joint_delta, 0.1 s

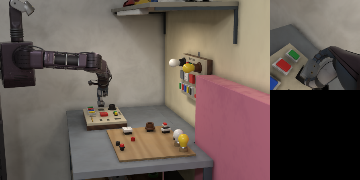R joints 86 19 -109 84 101 -33 -21, 505 71 87, 1 0 -100, 20 98 0, 46, tips 13 9 105, 20 67 106, 5 68 105, -9 36 47, -18 35 43. Torso joints 715. Base. Camera -164 -2043 564, 38 91 -18, 92 -39 -2

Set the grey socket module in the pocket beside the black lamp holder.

R500500493505487509509485t501511499i499493499m500495499r500500500l500500500 B500500500
